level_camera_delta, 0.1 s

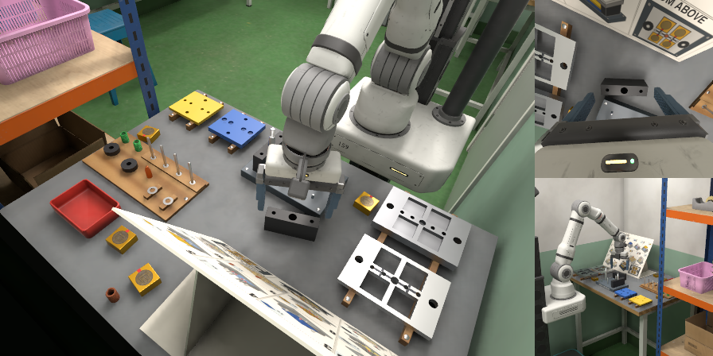R 74 460 355, 0 100 0, -99 0 11, 108. Camera 545, 4 74 67, 100 -6 0

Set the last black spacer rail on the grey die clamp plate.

R501515503500509500500
